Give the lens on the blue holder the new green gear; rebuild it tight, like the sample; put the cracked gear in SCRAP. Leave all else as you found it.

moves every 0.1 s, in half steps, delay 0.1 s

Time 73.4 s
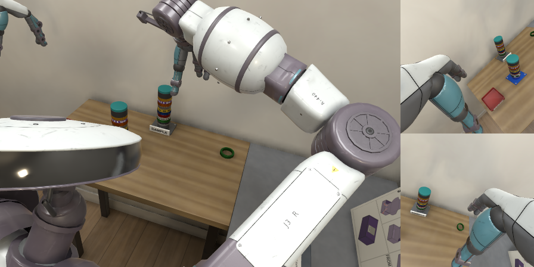C538 R505602444500600500554500584119t521486652i530630654m506630655e576574348 L375599465499600500447500415119t521514652i530370654m506370654e297623391

hold
Li499500500m500502500
Li497500500m500524498
Li494500500m500554482
Li493500499m502565454
Lm503545449
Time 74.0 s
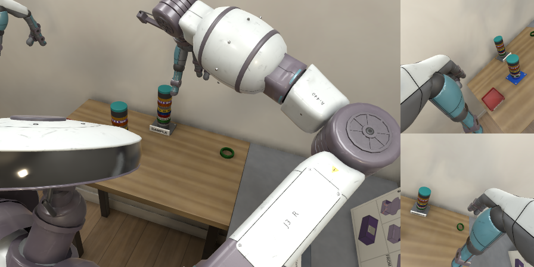C538 R505602444500600500554500584119t521486652i530630654m506630655e576574348 L375599465499600500447500415101t521514652i525371653m506414643e297623391

Lm502519465
hold
Lm500502492
Li500501500m500500495
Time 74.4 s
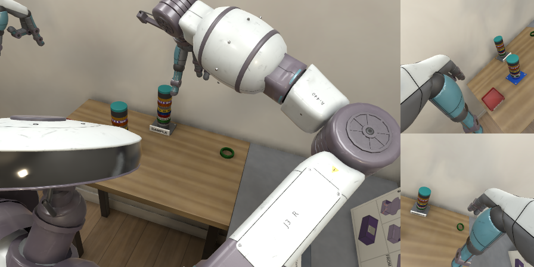C538 R505602444500600500554500584119t521486652i530630654m506630655e576574348 L375599465499600500447500415083t521514652i522374654m508446598e297623391

R492504504t500503501i500497501m500496500 L503504503499500497500t500497501i500504501
R481510509500504500500t500507501i500493501m500493500 L510512509495500494500t500493501i500506500
R461522519500508500500t500510501i500490501m500490500 L519528521492500487500t500490501i499506499
R438534531500510500500t500510500i500490500m500490500 L530544532489500480500t500490501i500507499
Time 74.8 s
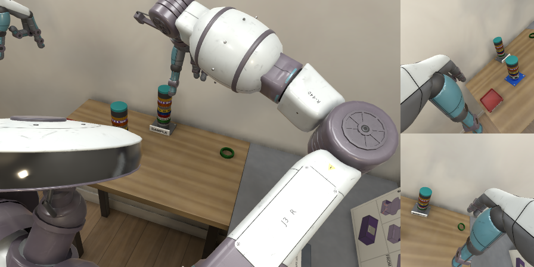C538 R502604445500600500555500583112t521492653i530623655m506625654e574574350 L377601466502600498447499415074t522508653i522383656m508446593e297623391

R421544538500512500500t500510500i500491500m500489500e435498561 L538556541487498475500t500490500i500508499
R414548540501514498500t500510500i500490500m500489500e425498565 L541562544484498472500t500490500i500504500
R413546538501514498500t500506500i500496500m500495500e422502564 L543564543484498472500t500490500i500504500
R413548538500514500500t500504500i500497500m500496500e418506562 L545564543484498470500t500496500i500507500m500500499
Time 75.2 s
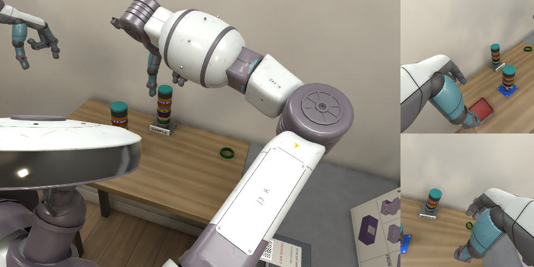C538 R485613454500600500563500578085t521505653i530610655m506611654e562574362 L387613474520597487447499415056t522495653i522391655m508446593e297624390

R415546538500516500500t500504500 L545562543484498470500t501480500i502525499m500500496
R414546540500516500500t500515500i500492500m500495500e409506556 L545564545484498470500t500499500i499500500m500500499
R412548540500522500500t500501500i500499500m500499500e394484544 L545566545484498470500t499502500i499492500m500500501
R412546540502534501500t500496500e382486543 L545566543484498470500
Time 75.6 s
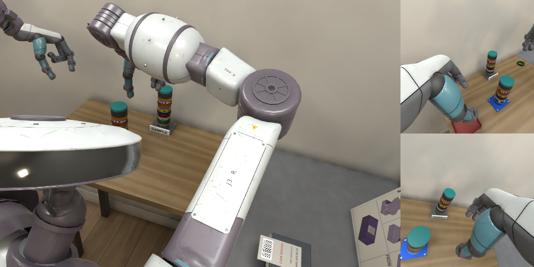C538 R466624462500600499572501569071t522515653i530605655m506607654e543576376 L398626483540588475448499415041t522485654i522401655m508446591e297624391

R417544537503550499500e367510551 L541564542484498470500
R424542535503566499500m500501500e358532552 L539560542486498472500
R441532528501564498500e373532538 L534550533488498477500
R464520516501548498500 L524534522492498485500
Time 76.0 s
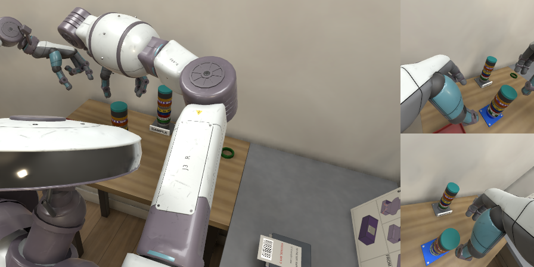C538 R449633470500600500594501535080t521508653i530608655m506608654e514577386 L408639491556575465447499415050t521490654i521394655m508446593e300624395

R486508506503528499500 L513516510499498491500
L506502502501498496500
R503498499500502500500
hold
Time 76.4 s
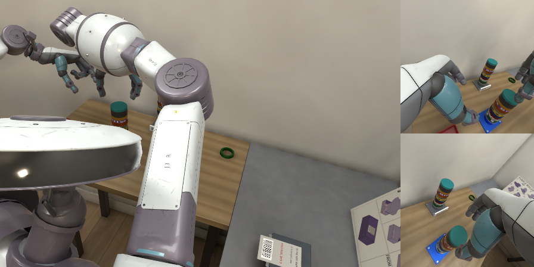C538 R446635472500600500599500517080t521508653i530608655m506608654e502581389 L410642493561571463448500415050t521490654i521394655m508446593e301624397

L499502502
hold
R500502500t500502500i500499500m500498500
R500512500t500505500i500497500m500495500 L501500498
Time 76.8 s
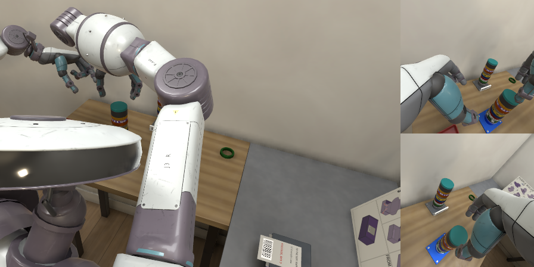C538 R446635472500600500599500517080t521508653i530608655m506608654e502581389 L410642493561571464448500414050t521490654i521394655m508446593e301624397

R500530500m500495500
R501556503t500504500i500497500m500496500
R501572503t500504500i500496500m500496500e510532509
R501566503t500504500m500496500e506528508
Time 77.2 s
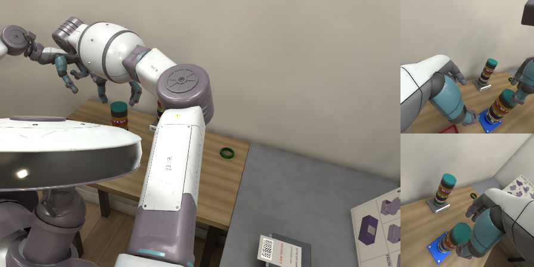C538 R446643472500600500599500517070t522513653i530605655m506603655e502585391 L410642493561571464448500414050t521490654i521394655m508446593e301624397

R500552500t500504500i500496500m500495500e506526506
R500540500t500504500i500496500m500495500e505520504
R500530500t500504500i500495500m500495500
R500514500t500504500i500495500m500495500
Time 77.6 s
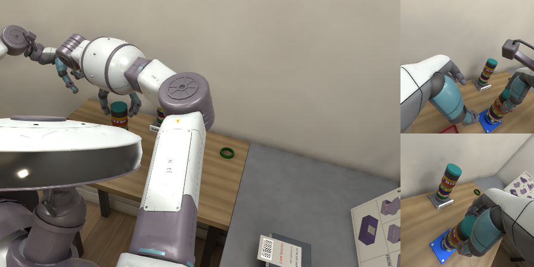C538 R446654472500600500599500517060t522518653i530600655m506596655e503591392 L410642493561571464448500414050t521490654i521394655m508446593e301624397

R500504500t500504500i500495500m500495500
Rt500499500i500494500m500495500
Ri500494500m499500500
R500500500500494500500t500501500i500499500m500499500
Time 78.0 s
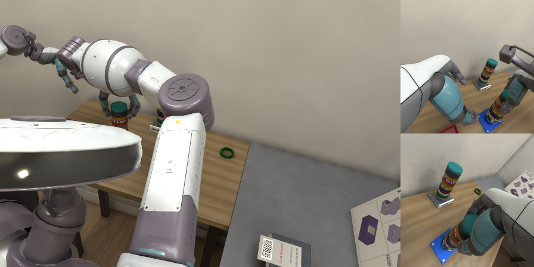C538 R446656472500600500599500517054t522519653i530593655m506592655e504592393 L410642493561571464448500414050t521490654i521394655m508446593e301624397

R498500499500470500500t500512499i500494499m500496499
R498500499499442502500t501522496i500488497m500493498e557478486
R498500499499414502500t501527494i500483496m500490497e591498484
R499498497501398503500t501525495
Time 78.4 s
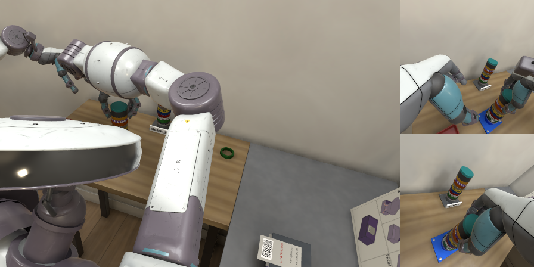C538 R446656472500600499589500546050t522522653i530592655m505592655e509589391 L410642493561571464448500414050t521490654i521394655m508446593e301624397

R501498498501392503500t501526495i500482496m501489497
R501498498499390502500
R499498497499390504500e608534469
R501498498501396504500e592520466
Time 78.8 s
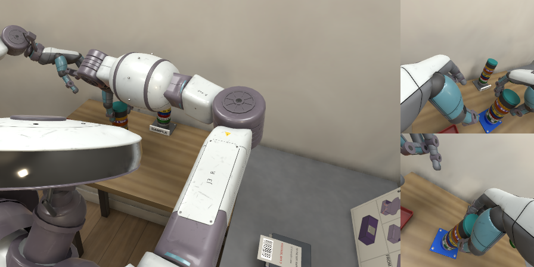C538 R445656472502600499528500596049t522522653i531592654m505591654e533593386 L410642493561571464448500414050t521490654i521394655m508446593e301624397

R501498498501408504500e565488466
R501498498499420504500e546486473
R501498498499426504500
R501498498499428504500e532556499
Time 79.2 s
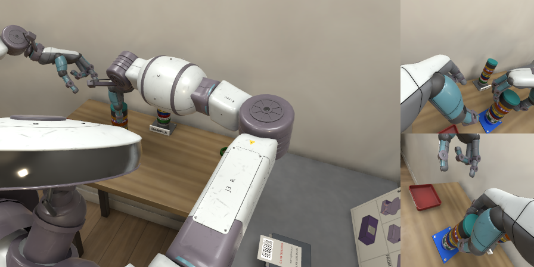C538 R445656471502600500462501593049t522522653i531591654m505591654e547592380 L410642493561571464448500414050t521490654i521394655m508446593e301624397

R503498499499428504500
R501498498499428502500
R501498498497428501500e488570517
R500498500497428501500
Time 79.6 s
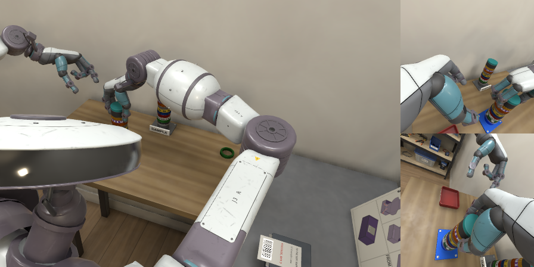C538 R446656471501600501420500560049t522522653i531591654m505591654e551606381 L410642493561571464448500414050t521490654i521394655m508446593e301623397

R500498500499426502500e458550527
R501498498500428500500e450512526
R501498498498436499500e447478523
R498498499498460499500e462472513
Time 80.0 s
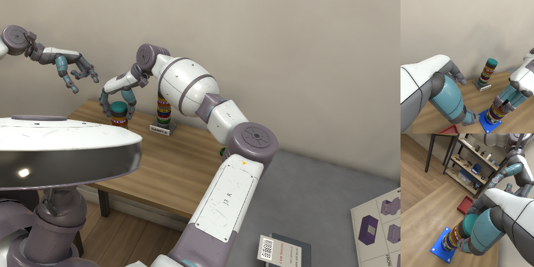C538 R446656471500600501401500510049t522522653i531591654m505591654e544616385 L410642493561571464448500414050t521490654i521394655m508446593e301624397

R498498499500484500500
hold
hold
R500498500498500499500t500522496i499487498m501492498
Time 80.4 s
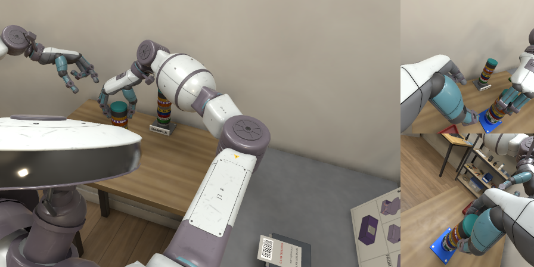C538 R446656471500600500400500498049t522522653i531591654m505591654e539612387 L410642493561571464448500414050t521490654i521394655m508446593e301624397

R500498500498498499500t500508499i499495499m500497499
R498498499500500500500t500499500i500500499m500501500
R498498499500510500500i500501500
R500498500500542500500m500501500
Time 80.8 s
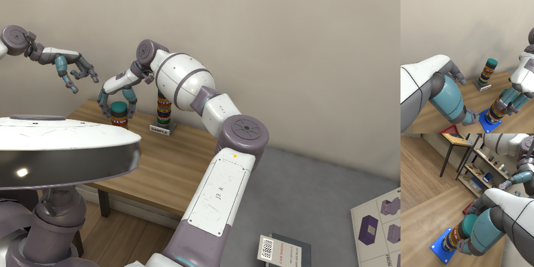C538 R446656471500600500400500498052t522519654i531592654m505592654e538612388 L410642493561571464448500414050t521490654i521394655m508446593e301624397

R500500500500572500500t500501500i500501500m500501500e558454468
R500498500502578501500t501499500i500502500m500503500
R500498500502574501500t500495500i500506500m500507500e534414465
R499500502502572501500t500496500i500506500
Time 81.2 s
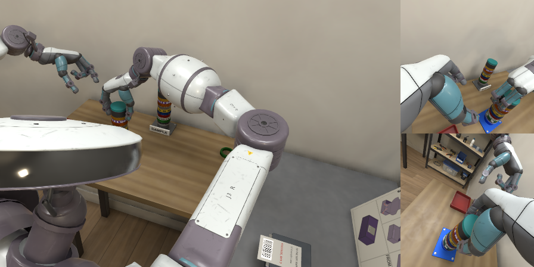C538 R445655471501600499411501545056t522518654i531594654m505594655e547604382 L410642493561571464448500414050t521490654i521394655m508446593e301624397

R499502502502570501500t499499500i499504500
R502500501502568501500m501501500e477392474
R502500501502566501500
R502498501503566499500t500501500e454420488
